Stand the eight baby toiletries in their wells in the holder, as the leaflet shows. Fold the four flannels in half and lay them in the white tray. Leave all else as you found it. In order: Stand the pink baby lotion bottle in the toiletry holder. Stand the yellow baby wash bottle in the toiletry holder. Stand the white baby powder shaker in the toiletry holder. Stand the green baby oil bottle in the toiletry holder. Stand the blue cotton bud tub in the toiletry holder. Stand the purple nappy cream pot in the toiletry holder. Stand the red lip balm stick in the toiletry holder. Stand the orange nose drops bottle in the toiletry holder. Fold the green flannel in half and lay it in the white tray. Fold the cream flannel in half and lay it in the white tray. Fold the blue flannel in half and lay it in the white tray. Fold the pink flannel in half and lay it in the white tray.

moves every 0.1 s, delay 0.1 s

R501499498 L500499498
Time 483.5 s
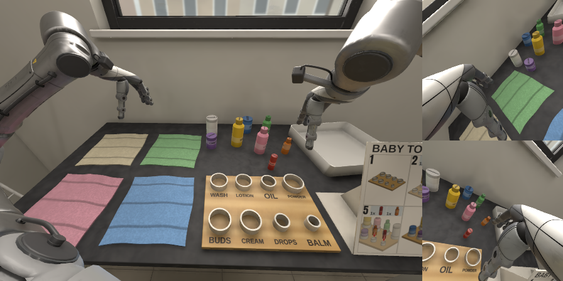C536 R563554336500600500538500593103t509490633i525612635m507613635r489613631e629521271 L437553372500600500462500407104t509510633i525388635m507387635r489387631e367553307 E522536

E491501
R500499499 E469503
E438506
L501499499 E405509
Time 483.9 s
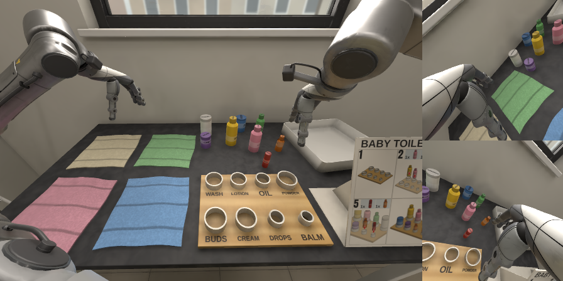C537 R545554345500600500523500597103t509490633i525612635m507613635r489613631e620521291 L414553360500600500477500403104t509510633i525388635m507387635r489387631e356553285 E513537

E378511
E361513
E357513
E366512
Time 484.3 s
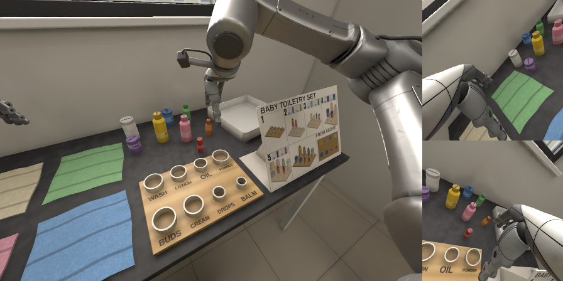C540 R481553353500600500472500596103t509490633i525612635m507613635r489613631e573519342 L360552302500600500528500404104t509510633i525388635m507387635r489387631e345551207 E484540

E385510
E415508
hold
hold
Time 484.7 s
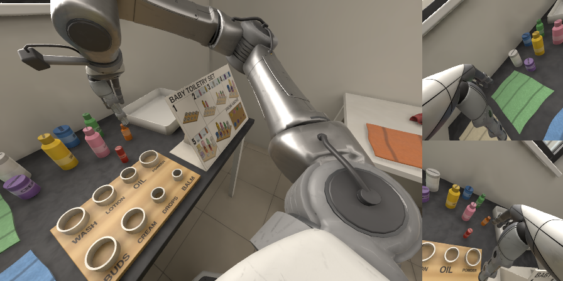C542 R432552335500600500435500576103t509490633i525612635m507613635r489613631e519519362 L341551239500600500565500424104t509510633i525388635m507387635r489387631e367551147 E460542

hold
hold
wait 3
R502499500 L502498499
R502496500e500498500 L502495499e500496501
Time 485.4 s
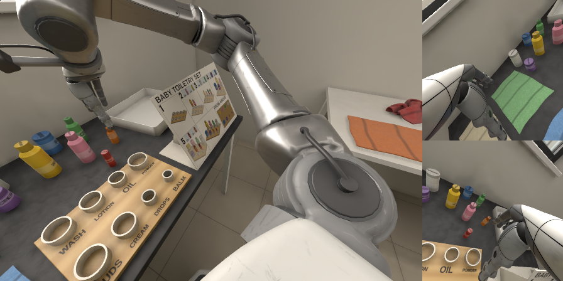C542 R429552333500600500434500575103t509490633i525612635m507613635r489613631e516519363 L341551235500600500566500425104t509510633i525388635m507387635r489387631e369551143 E458542

R502490500e499491500 L502489500e499490501
R502483500e499485500 L501483500e499483501
R502478500e499481500 L501478500e499479501
R501473500e499478499 L502473499e499475501
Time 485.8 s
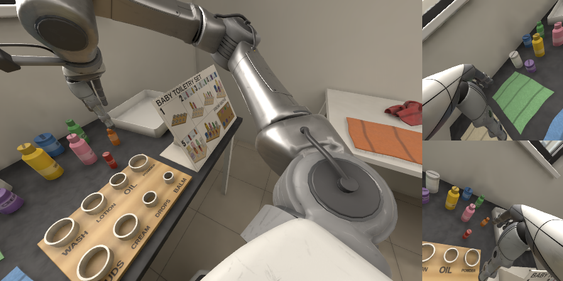C542 R429551333500600500434500575103t509490633i525612635m507613635r489613631e516518363 L341550235500600500566500425104t509510633i525388635m507387635r489387631e369550143 E458542

R501475500e499479499 L502474500e499476501
R502481499e499483500 L502480500e499481501
R502483500e499484501 L502483500e500483500
R502480500e499481501 L502479499e500480500
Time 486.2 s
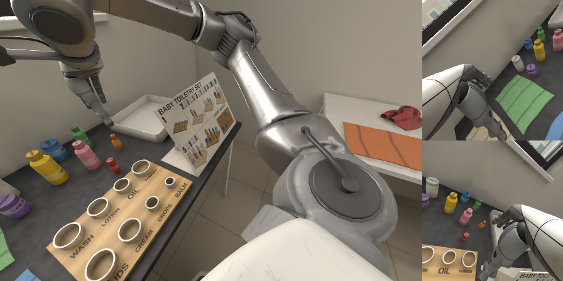C542 R429550333500600500434500575103t509490633i525612635m507613635r489613631e516517363 L341549235500600500567500425104t509510633i525388635m507387635r489387631e369548143 E458542

R502477499e499479500 L502477499e500478501
R502478499e499480500 L502478500e499479501
R501479500e499481500 L501479500e499479501
R501480500e499481500 L501479500e499479501
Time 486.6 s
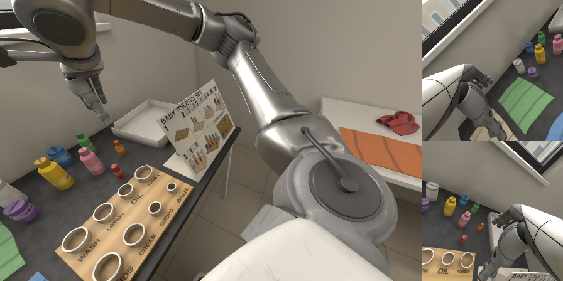C542 R429550333500600500434500575103t509490633i525612635m507613635r489613631e516517363 L341549235500600500566500425104t509510633i525388635m507387635r489387631e369548143 E458542

R502480500e499482500 L502479500e500480501
R502481500e499483500 L502480499e500481501
R502482500e499484501 L502482499e500483501
R502480500e499481501 L502480500e499480501
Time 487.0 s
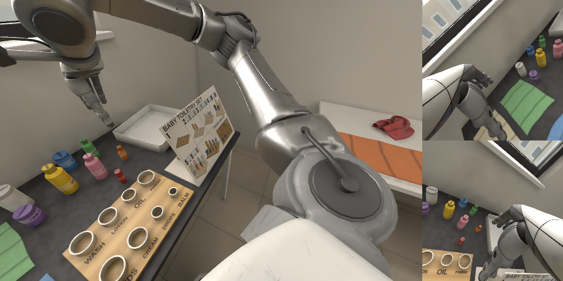C542 R429550333500600500434500575103t509490633i525612635m507613635r489613631e516517363 L341549235500600500567500425104t509510633i525388635m507387635r489387631e369548143 E458542

R502480500e499480501 L502480500e500480501
R502484500e499483501 L502484500e500483500
R501491500e499491501 L502490500
R501496500
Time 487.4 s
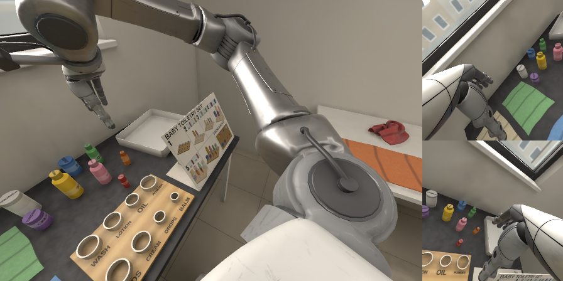C542 R429552333500600500434500575103t509490633i525612635m507613635r489613631e516519363 L341551235500600500567500425104t509510633i525388635m507387635r489387631e369551143 E458542

hold
hold
L502498499
hold
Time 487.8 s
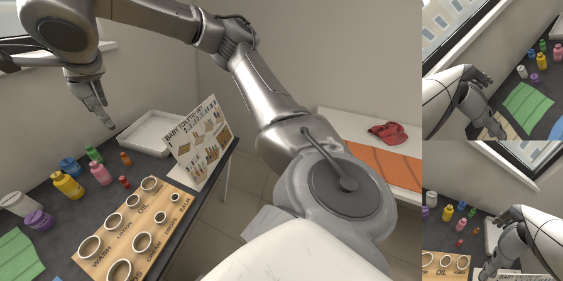C542 R429552333500600500434500575103t509490633i525612635m507613635r489613631e516519363 L341551235500600500566500425104t509510633i525388635m507387635r489387631e369550143 E458542

B500500503
B501500513
B503500529
B505500545
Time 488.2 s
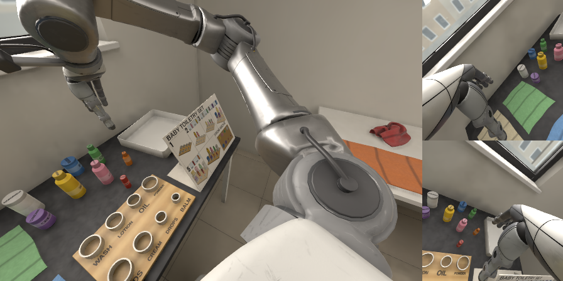C542 R429552333500600500434500575103t509490633i525612635m507613635r489613631e516519363 L341551235500600500566500425104t509510633i525388635m507387635r489387631e369550143 E458542

B506500557
B506501563
B506501565
B506500563
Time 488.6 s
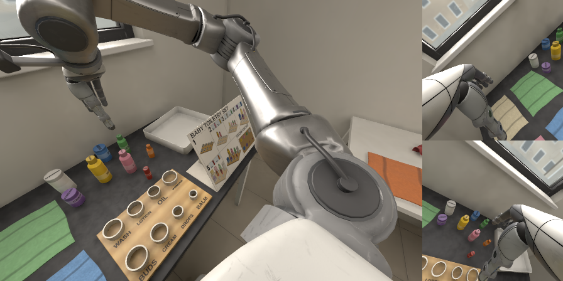C542 R429552333500600500434500575103t509490633i525612635m507613635r489613631e512519363 L341551235500600500566500425104t509510633i525388635m507387635r489387631e371551140 E458542

B505500555
B504500542
B502500527
hold
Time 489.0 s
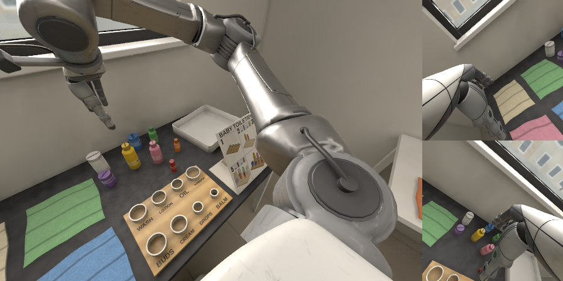C542 R429552333501600500434500575103t509490633i525612635m507613635r489613631e517519363 L342551235500600500566500425104t509510633i525388635m507387635r489387631e370551143 E458542

hold
hold
hold
hold
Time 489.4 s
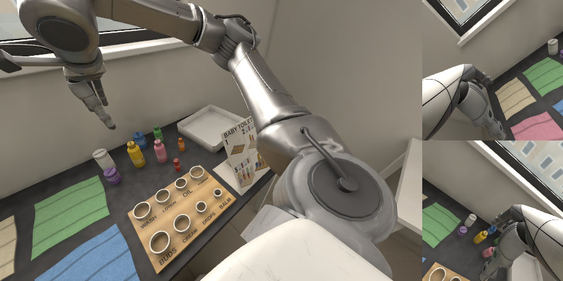C542 R429552333500600500434500575103t509490633i525612635m507613635r489613631e516519363 L341551235500600500566500425104t509510633i525388635m507387635r489387631e369550143 E458542

hold
hold
hold
E503501
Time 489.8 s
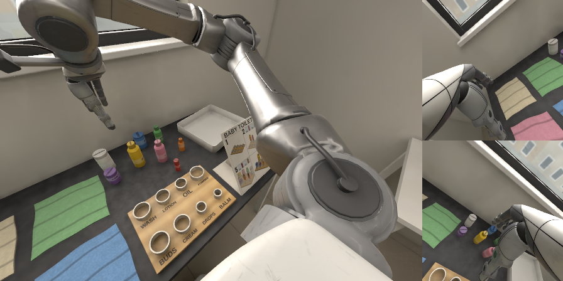C542 R429552333500600500434500575103t509490633i525612635m507613635r489613631e516519363 L341551235500600500566500425104t509510633i525388635m507387635r489387631e369551143 E458542

E523507
E554516
E585525
E604530
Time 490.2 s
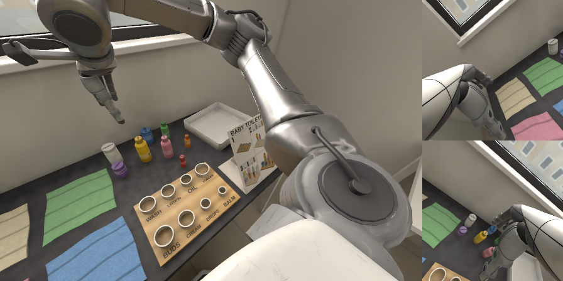C544 R443551342500600500444500583103t509490633i525612635m507613635r489613631e534518360 L344550256500600500556500417104t509510633i525388635m507387635r489387631e359550161 E466544

E603530
E582524
E550515
hold
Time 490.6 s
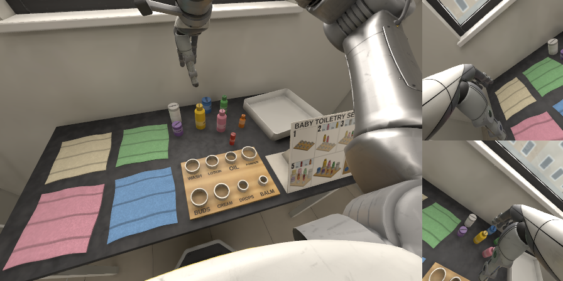C552 R496548357500600500484500599103t509490633i525612635m507613635r489613631e586515336 L370547320500600500516500401104t509510633i525388635m507387635r489387631e344547228 E490551

hold
hold
hold
hold
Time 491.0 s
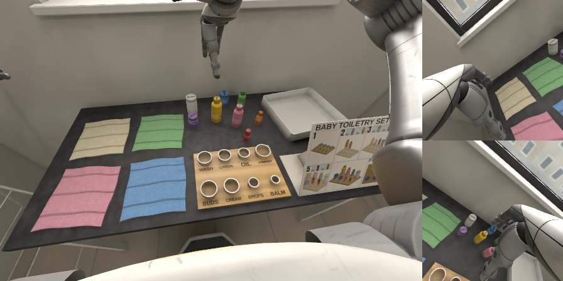C552 R500548357500600500486500599103t509490633i525612635m507613635r489613631e589515333 L372547324500600500514500401104t509510633i525388635m507387635r489387631e344547233 E492552

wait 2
Rr500496501
Rr499475498
Ri501500500r499439478
Rr500438450
Rr502464446
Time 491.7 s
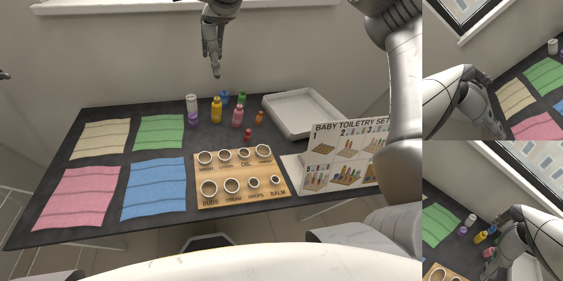C552 R500548357500600500486500599103t509490633i526612635m507613635r488552607e589515333 L372547324500600500514500401104t509510633i525388635m507387635r489387631e344547233 E492552

Rr502491465
Rr501501489
Rr500500496
R502501500t500501500m500499500
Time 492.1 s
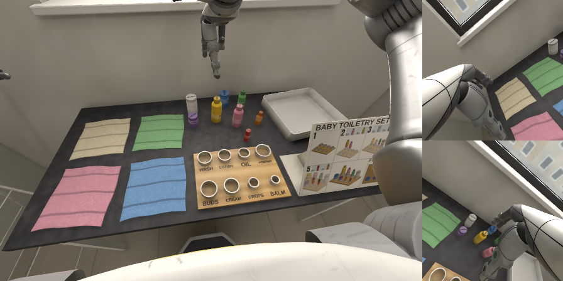C552 R500548357500600500486500599103t509490633i526612635m507613635r489544573e589515333 L372547324500600500514500401104t509510633i525388635m507387635r489387631e344547233 E492552

R505504503
R509509508t500502501i500498501m500498500
R514515514
R518520518t500503500i500497500m500498500
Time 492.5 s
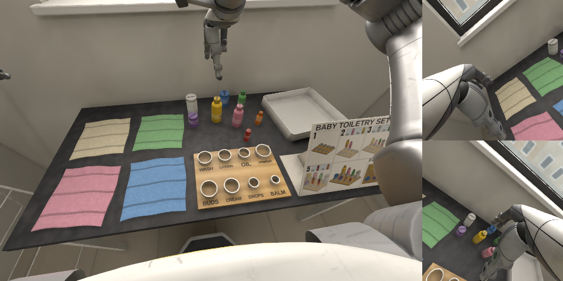C552 R503552361500600500486500599103t509491633i526610636m507611635r489543572e593518333 L372547324500600500514500401104t509510633i525388635m507387635r489387631e344547233 E492552

R521524521t500503500i500501499m500499500
R524527524t500510502i500499500m500495500r500500498
R524528524t500499500i500504499m500498500r501500500
R524528524t500499500i500502499m500496500
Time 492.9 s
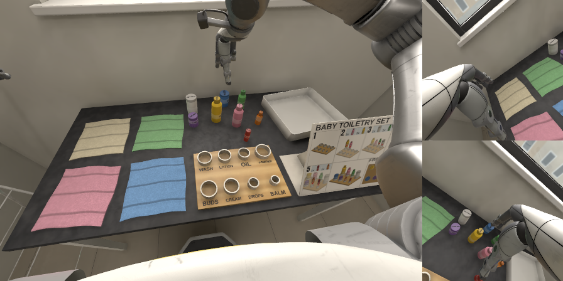C552 R513566373500600499486501599094t510496634i525607637m506607635r490543571e601526331 L372547324500600500514500401104t509510633i525388635m507387635r489387631e344547233 E492552

R523527524i500503498m500496500r500500501
R523527525t500502499i500498499m500495500
R523527524i500497499m500496500
R524528524t501503500i500495500m500496500
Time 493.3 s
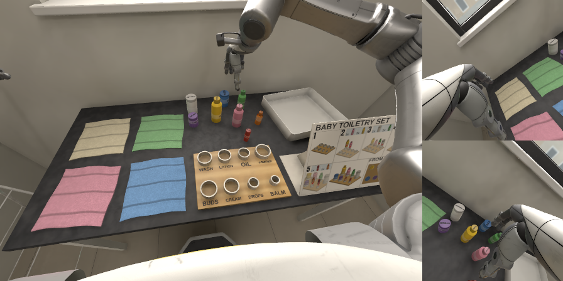C552 R523578384501600499486501599089t510497634i525604635m506602635r489543572e608533328 L372547324500600500514500401104t509510633i525388635m507387635r489387631e344547233 E492552

R524528524t501505500i500495500
R524528524i500495500m500496500
R523528524t501504500i500495500
R521529522t501504500i500496500m500497500
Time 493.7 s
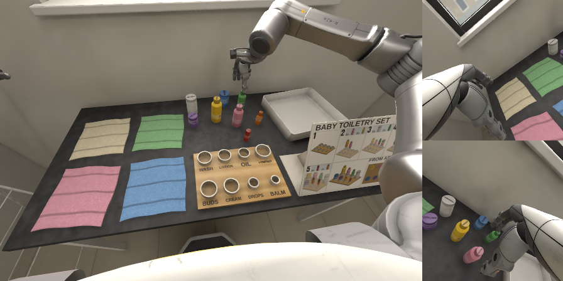C552 R532589394500600499486501599080t511502634i525598635m506598635r489543572e612540326 L372547324500600500514500401104t509510633i525388635m507387635r489387631e344547233 E492552

R515532516t500507500i500497500m500497500r500500499
R510534509t500500499i500499500m501500500r500500499
R505533504t500501500m501500500r500500501
R502527500t500499500r500500501
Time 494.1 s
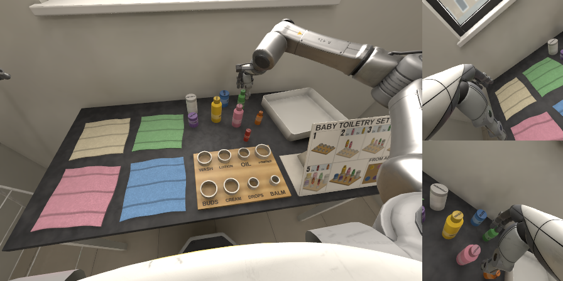C552 R536605399500600499486501599074t511505634i525596635m507596635r489543572e613547325 L372547324500600500514500401104t509510633i525388635m507387635r489387631e344547233 E492552

R500519499
R500511499
hold
R501500498
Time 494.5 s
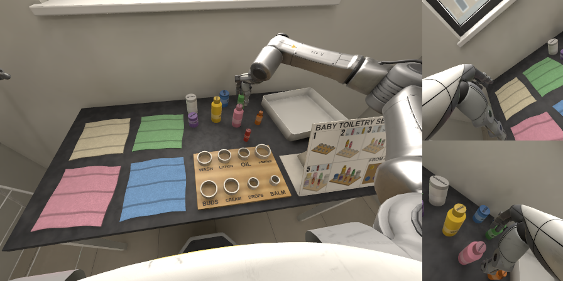C552 R536610399500600500486500599074t511506634i525596635m507596635r489543572e612550325 L372547324500600500514500401104t509510633i525388635m507387635r489387631e344547233 E492552

hold
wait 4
R501498499
hold
hold
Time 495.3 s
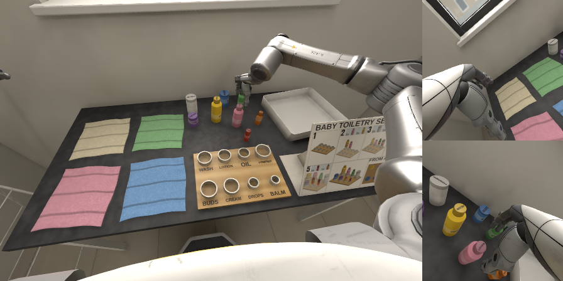C552 R536609399500600500486500599074t511506634i525596635m507596635r489543572e613550325 L372547324500600500514500401104t509510633i525388635m507387635r489387631e344547233 E492552

hold
R500504499
R499510498
R499517498
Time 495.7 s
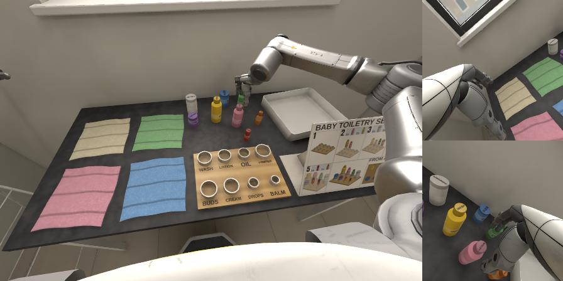C552 R536612399500600500486500599074t511506634i525596635m507596635r489543572e612551325 L372547324500600500514500401104t509510633i525388635m507387635r489387631e344547233 E492552

R499522499t500502500i500498500m500498500
R500527499t500505500r500500499
R500530498t500502500
R500527498501501501500t500502500i500499500
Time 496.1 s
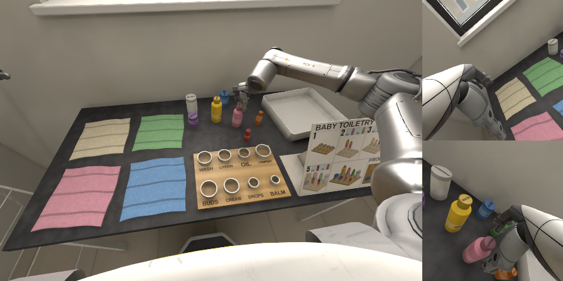C552 R535623398500600499486501599069t512509634i525594635m507595635r489543571e611557325 L372547324500600500514500401104t509510633i525388635m507387635r489387631e344547233 E492552

R501521499t500506500i500496500m499496500r500500498
R501515499t500501500i500499500m500499500r500500501
R501510499t500499500m500499500r500500501
hold
